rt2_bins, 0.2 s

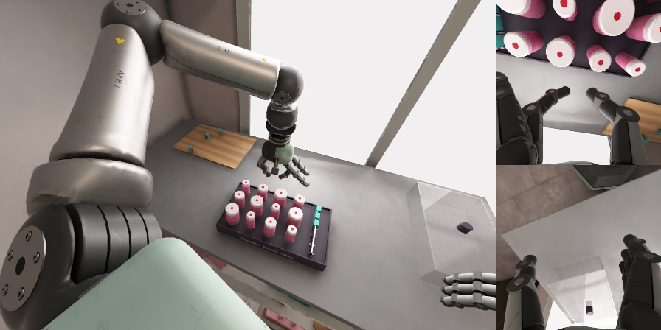R 453 -253 149, 0 0 -100, 0 100 0, 126, tips 0 -75 145, 23 74 147, 0 74 147, -23 74 147. L 512 272 124, 9 4 -100, -42 91 0, 24, tips 0 22 145, 23 -101 131, 0 -20 146, -23 -99 133. Base. Head 40 44. Camera 117 53 589, 55 47 -69, 65 -76 0

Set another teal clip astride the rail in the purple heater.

0 128 128 128 128 128 128 0 128 128 128 128 128 128 128 128 128 128 128 128 135 165 124 127 122 132 205 128 128 128 128 128 128 128 128 128 128 129 129 128 128 128 128 128
